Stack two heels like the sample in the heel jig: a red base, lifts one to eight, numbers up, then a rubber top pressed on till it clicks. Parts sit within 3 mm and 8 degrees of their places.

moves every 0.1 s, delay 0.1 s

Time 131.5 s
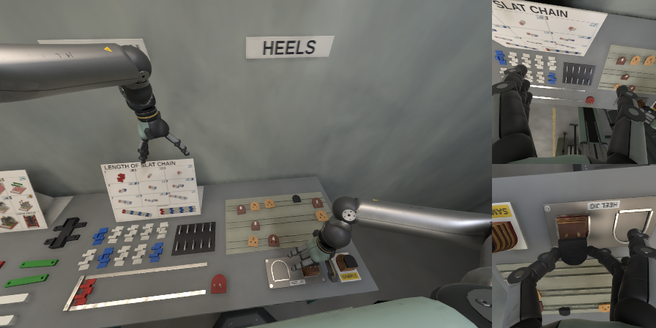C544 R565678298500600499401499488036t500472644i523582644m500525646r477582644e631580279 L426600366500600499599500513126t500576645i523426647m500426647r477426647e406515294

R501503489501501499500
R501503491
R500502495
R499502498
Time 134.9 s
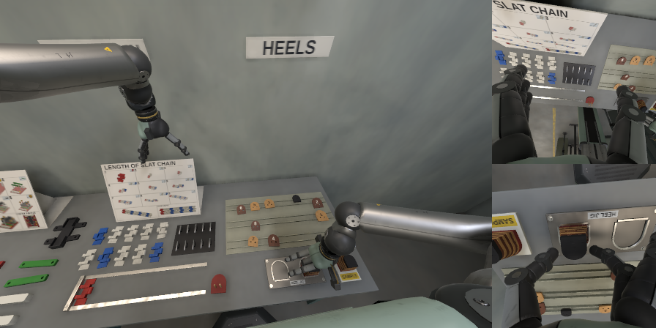C544 R566677294500600500401500489044t500468644i523602629m500530646r477602629e632580277 L426600366500600499599500513126t500576645i523426647m500426647r477426647e406515294

Rt500511500m500489500
Rt500503500i500499501m500495499r500499501
Ri500501500m500500501r500501500
Rt500501500m500499500
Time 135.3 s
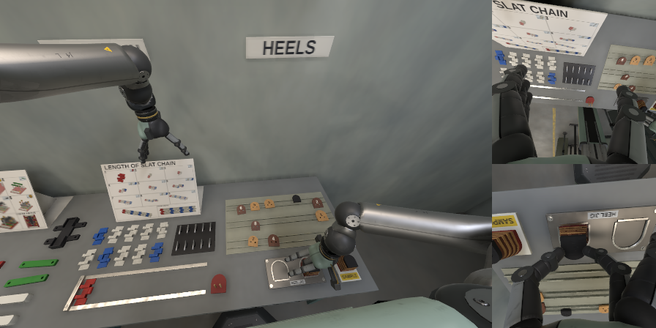C544 R566677294500600500401500489027t500476645i523602629m500521646r477603629e632580277 L426600366500600499599500513126t500576645i523426647m500426647r477426647e406515294

Rt500501500m500499500
Rt500507499i500498502m500489497r500498502
Rt500500501i500500499m500499500r500500499
Rt500503501m500499501
Rt500504499i500500499m500495499r500500499
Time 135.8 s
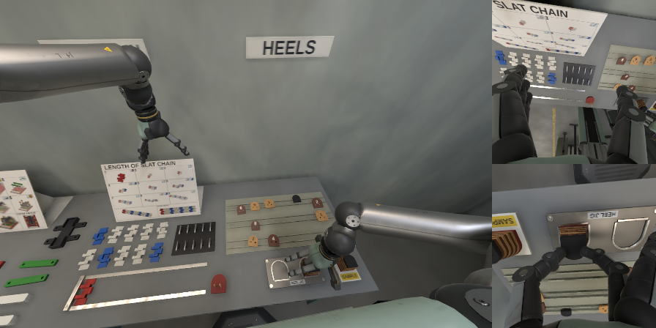C544 R566677294500600500401500489019t500479644i523601630m500516645r477601630e632580277 L426600366500600499599500513126t500576645i523426647m500426647r477426647e406515294

R500501499t500501500i500503498m500501501r500502498
R500503499t500501500i500502498r500502498
R499506499i500504496
R499507499
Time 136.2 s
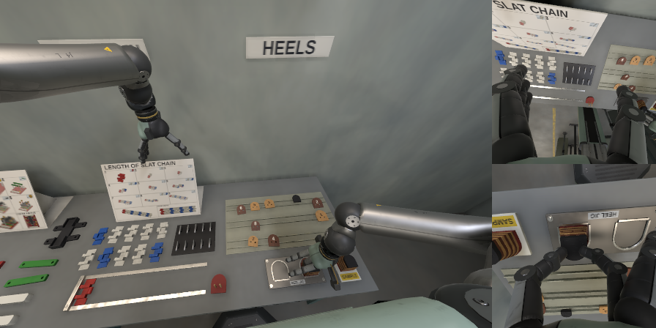C544 R566678294500600500401500489018t500480645i523600631m500516646r477598633e632580277 L426600366500600499599500513126t500576645i523426647m500426647r477426647e406515294

R500509499m500503501r500505496
R501511499
R500511499m500504502r500503497
R500511499t500504499i500499501m500498501r500503498
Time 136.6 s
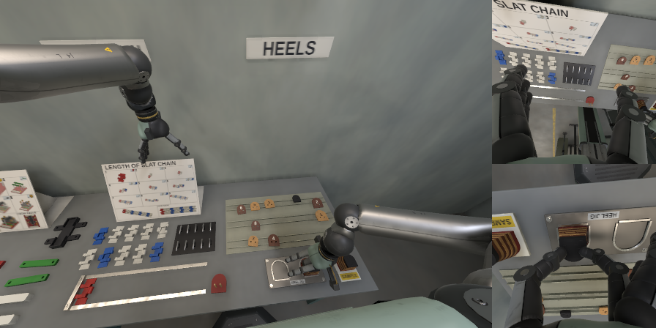C544 R566679295500600500401500489018t500480645i523602629m500516644r477600632e632581278 L426600366500600499599500513126t500576645i523426647m500426647r477426647e407515295

R500509499t500509498i500496503m500490498r500499501
R501504499t500515495i500494505m500482494r500497502
R501499499t500516495i500494505m500480493r500494505
R499494499t500511496i500494505m500489495r500494505
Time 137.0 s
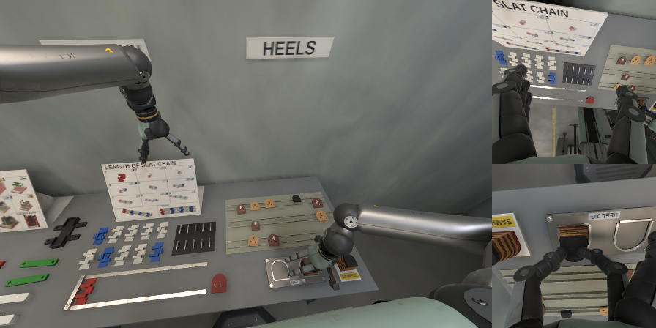C544 R566679295501600500401501489008t500483643i523599631m500509643r477599632e632581277 L426600366500600499599500513126t500576645i523426647m500426647r477426647e407515295

R497493498t500494503i500505496m500516507r500505495
R498495498t500492503m500517507r500506495
Rr500507494
Rt500496501r500504496
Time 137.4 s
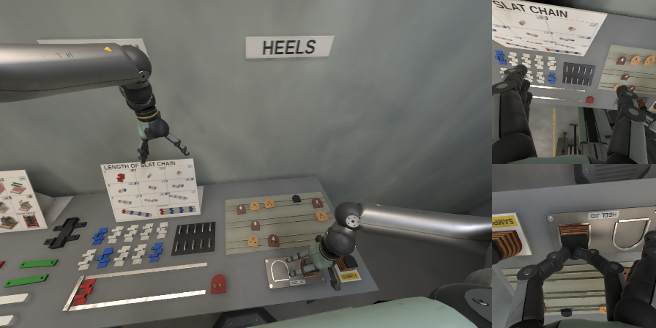C544 R566677294500600500401500489009t500484644i523600632m500511645r477598634e632580277 L426599366500600499599500513126t500576645i523426647m500426647r477426647e406515294

Rr500503497
Rt500498500m500503500
Rt500495500m500506500
Rt500492500m500509500
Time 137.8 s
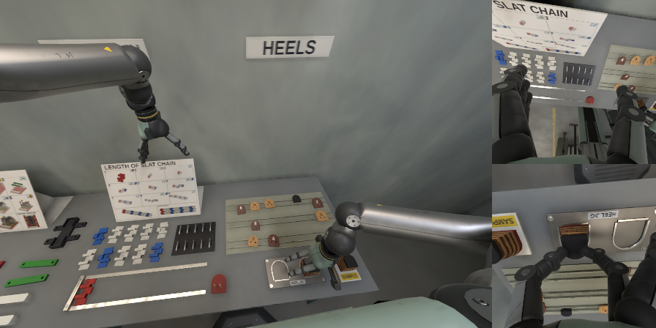C544 R566677294500600500401500489020t500480645i523602629m500518647r477602630e632580277 L426599366500600499599500513126t500576645i523426647m500426647r477426647e406515294

Rt500489500m500511500
Rt500488500m500511500
hold
hold
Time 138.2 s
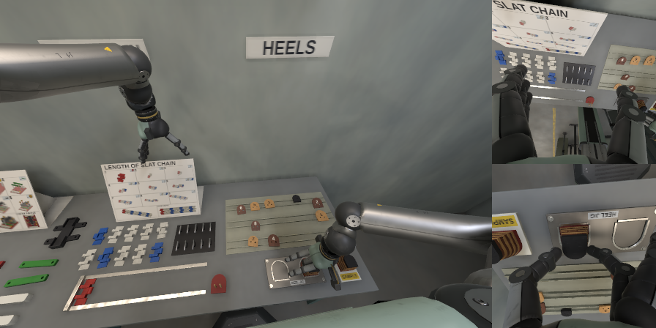C544 R566677294500600500401500489040t500471645i523602629m500529647r477602629e632580277 L426599366500600499599500513126t500576645i523426647m500426647r477426647e406515294

hold
R499500499
R499504499
R499508499
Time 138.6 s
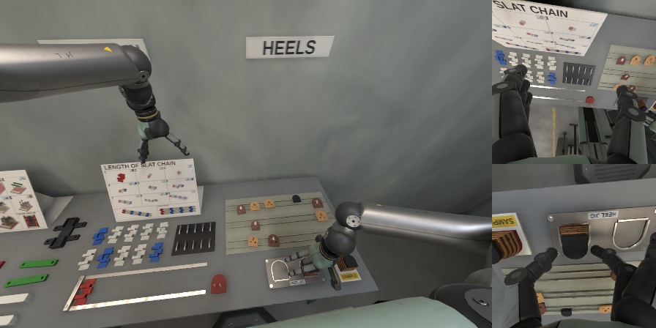C544 R566677294500600500401500489050t500465645i523602629m500533647r477602629e632580277 L426599366500600499599500513126t500576645i523426647m500426647r477426647e406515294

R499510500
R500509500
hold
hold
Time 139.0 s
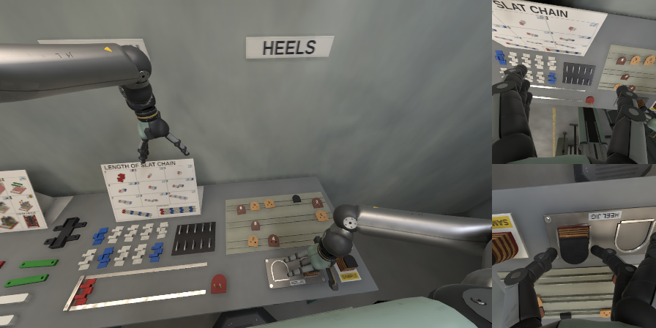C544 R566681294500600500401500489050t500465645i523602629m500533647r477602629e631581277 L426600366500600499599500513126t500576645i523426647m500426647r477426647e406515294

R499499499
hold
Rt500503500m500498500
Rt500505500m500495500
Rt500505500
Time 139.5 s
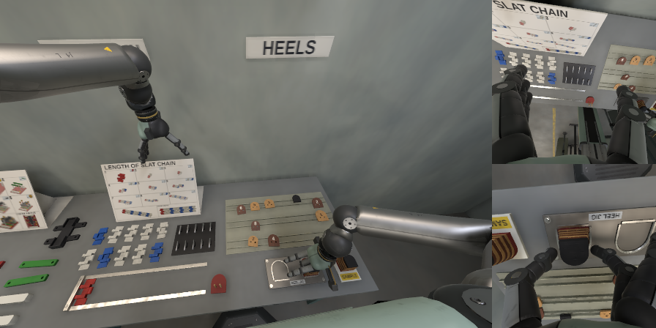C544 R565681294500600500401500489049t500466645i523602629m500532647r477602629e631582277 L426600366500600499599500513126t500576645i523426647m500426647r477426647e406515294

Rt500505500m500495500
Rt500505500m500495500
Rt500505500m500501500
Rt500504499m500494499r500499501
Rt500510497i500495504m500484495r500495504
Rt500515495i500494505m500474491r500494505
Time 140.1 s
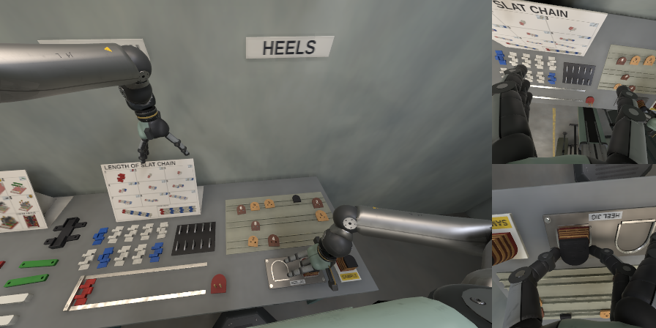C544 R566681294500600500401500489040t500471645i523602629m500529647r477602629e631582277 L426600366500600499599500513126t500576645i523426647m500426647r477426647e406515294

Rt500515495i500494505m500474491r500494505
Rt500516495i500494505r500494505
R500497499i500494505r500494505
R500496499i500493505r500493505
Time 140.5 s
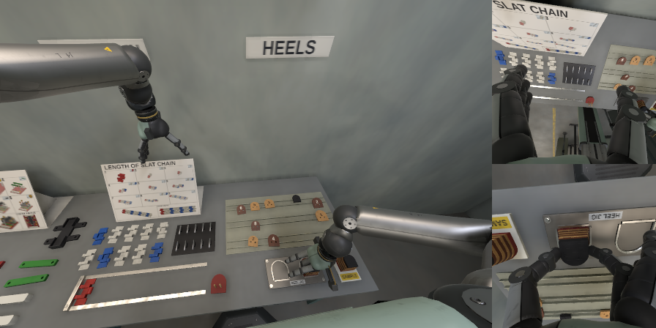C544 R565681294500600500401500489037t500472645i523596635m500527646r477596635e631582277 L426600366500600499599500513126t500576645i523426647m500426647r477426647e406515294

R499496499i500493504r500493504
R499497499i500494504r500494504
Ri500493504r500494504
Ri500493504r500493504
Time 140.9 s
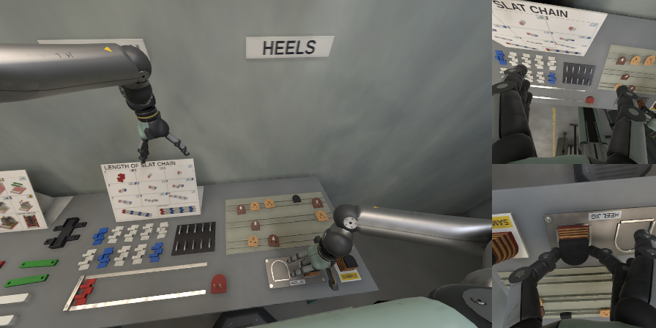C544 R565680294500600500401500489037t500472645i523588640m500527646r477588640e631581277 L426600366500600499599500513126t500576645i523426647m500426647r477426647e406515294

Ri500496502r500496502
Ri500497502
Ri500497501r500499500
hold
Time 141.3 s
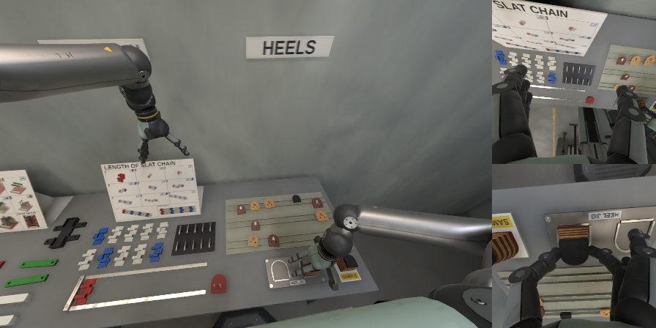C544 R565680294500600500401500489037t500472645i523582643m500527646r477582643e631581277 L426600366500600499599500513126t500576645i523426647m500426647r477426647e406515294

R500500499i500499500r500497501
R500501499i500498501r500497501
R500502499
R500502499
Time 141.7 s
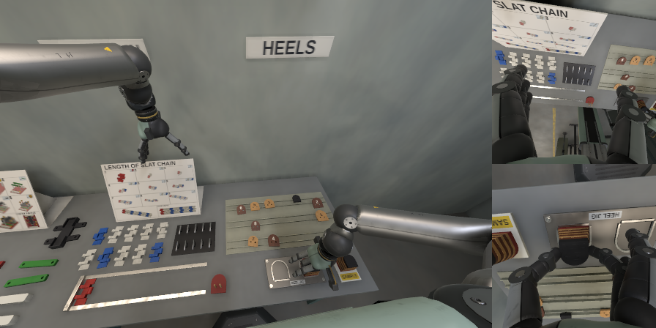C544 R566681294500600500401500489037t500472645i523580644m500527646r477580644e631581277 L426600366500600499599500513126t500576645i523426647m500426647r477426647e406515294

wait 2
R499499499t500514496m500477493r500499500
Rt500507499m500489498
Rt500499500m500500501r500501500
Rm500501500r500501500
hold
Rt500500499m500500499
Rt500498500m500501500
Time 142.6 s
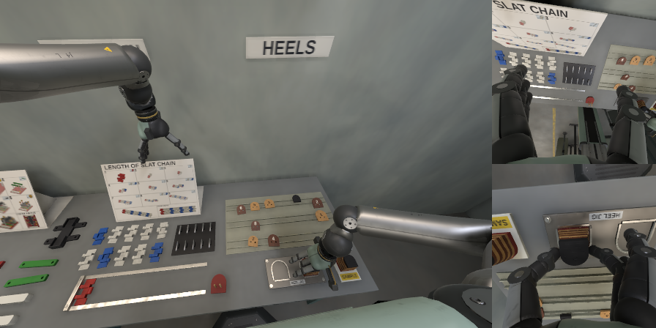C544 R566681294500600500401500489041t500470645i523578645m500529646r477579645e631582277 L426600366500600499599500513126t500576645i523426647m500426647r477426647e406515294

Rt500497500m500503500
Rt500497500m500503500
Rt500497500i500505498m500502500r500504498
Ri500514492r500513493
R498495501i500517489r500516491
R496488503i500516489r500516490
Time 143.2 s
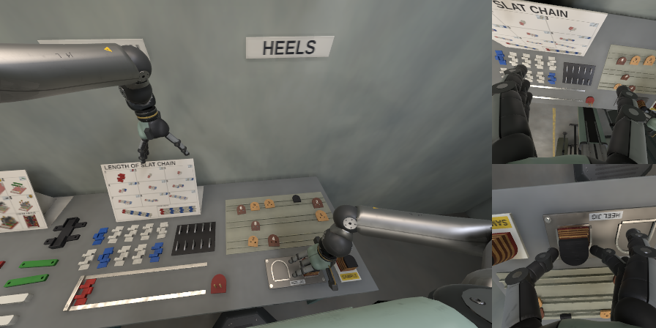C544 R566681294500600500401500489047t500467645i523583643m500532646r477583643e631582277 L426600366500600499599500513126t500576645i523426647m500426647r477426647e406515294

R484484502500501500500i500512491r500512491
R469483499r500508493e479508530
R456488496i500505496e466510545
R448493492500500500500r500503498e454509553
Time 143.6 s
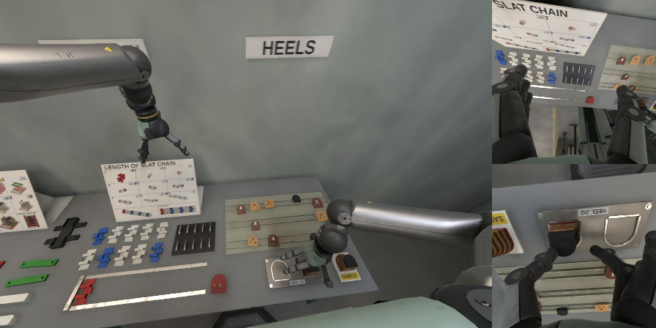C544 R559676295500600500401500490047t500467645i523599632m500532646r477599633e627583283 L426599366500600499599500513126t500576645i523426647m500426647r477426647e406515294

R446497489499501500500i500502498r500502498e444505555
R445498488r500504496e436500554
R446499487i500501499r500503497e430494549
R446498487e425486544
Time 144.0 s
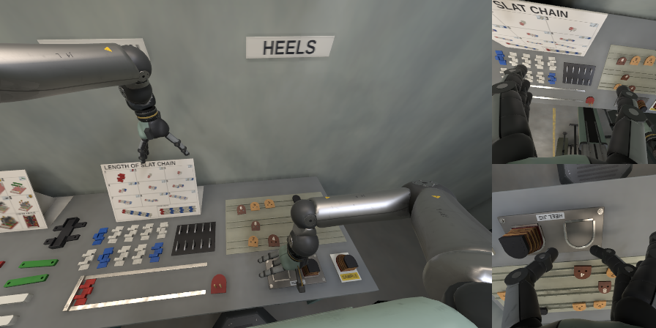C544 R536674292500600500400500491047t500467645i523602630m500532646r477600632e605585306 L426600365500600499599500513126t500576645i523426647m500426647r477426647e406515294

R446498487500501500500e422482536
R446498487e421479527
R445498487499501500500e424476519 L500499498
R446499488e428479509
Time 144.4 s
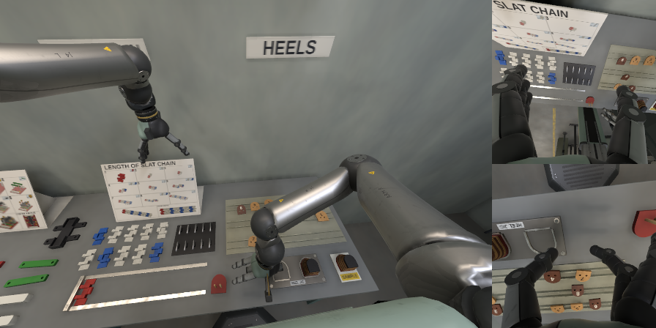C544 R513674287500600500400501492047t500467645i523603629m500532646r477602629e571578322 L426600365500600499599500513126t500576645i523426647m500426647r477426647e407515294

R446499488e433482501
R447498487e441492494
R449499488e452501490
R452502489500501501500e458506487
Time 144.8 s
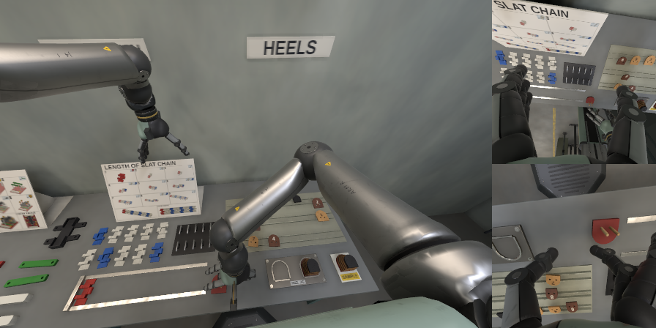C544 R490673283501600500400501492047t500467645i523603629m500532646r477602629e541571324 L426600365500600499599500513126t500576645i523426647m500426647r477426647e407515294

R464505492
R480507495
R492506497
R499502499500500500500
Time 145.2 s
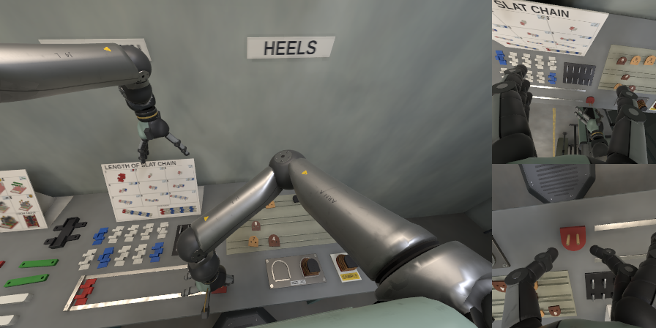C544 R474676280501600500400501493047t500467645i523603629m500532646r477602629e527574319 L426600365500600499599500513126t500576645i523426647m500426647r477426647e407515294

hold
hold
hold
hold
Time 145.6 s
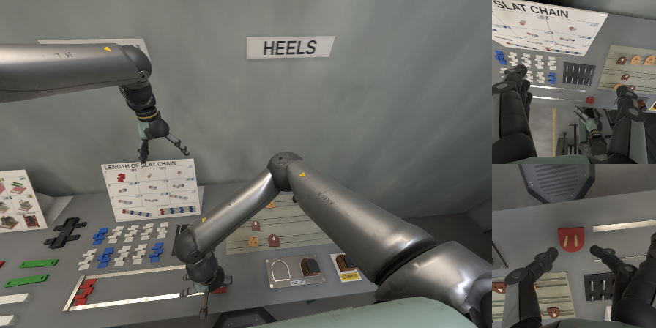C544 R473677280501600500400501493047t500467645i523603629m500532646r477602629e526575318 L426600365500600499599500513126t500576645i523426647m500426647r477426647e407515294

hold
hold
R502500500
hold
R502499499
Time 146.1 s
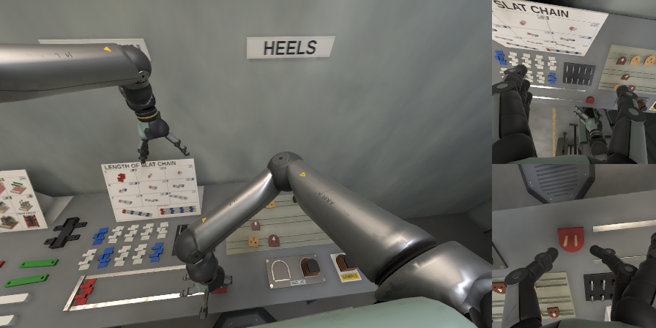C544 R473677280501600500400501493047t500467645i523603629m500532646r477602629e526575318 L426600365500600499599500513126t500576645i523426647m500426647r477426647e407515294

hold
R501501499t500502500m500498500
R502506501500500501500t500501500m500499500
R504512501t500505499i500498502m500492498r500499501
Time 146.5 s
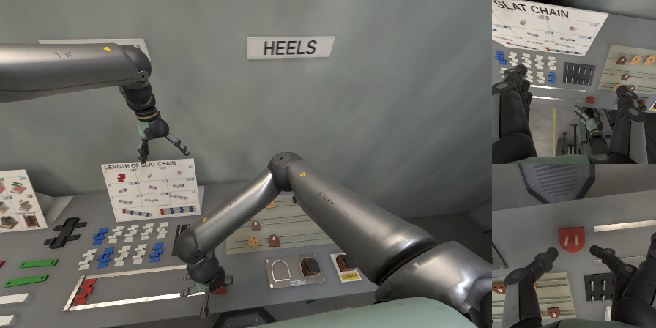C544 R474677280501600500400501493046t500467645i523603629m500531646r477602629e527575318 L426600365500600499599500513126t500576645i523426647m500426647r477426647e407515294

R505517502501500501500t500502500i500500501m500498500r500501500
R504519501t500501500
R502515500t500507499i500498502m500491499r500497502
R502509499t500501500i500499500m500499500r500499500
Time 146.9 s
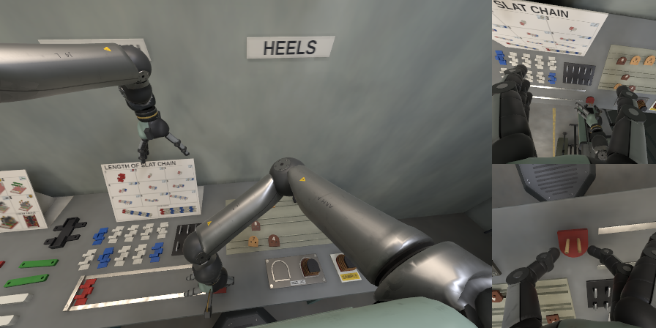C544 R475685281500600500400500493041t500469645i523602630m500528646r477602629e528579318 L426600365500600499599500513126t500576645i523426647m500426647r477426647e407515294

R501503500t500504500m500495499r500501499
Rt500499501i500503497m500503501r500502498
Ri500502498m500503501
Rr500504496
Rt500502500i500504497m500498500
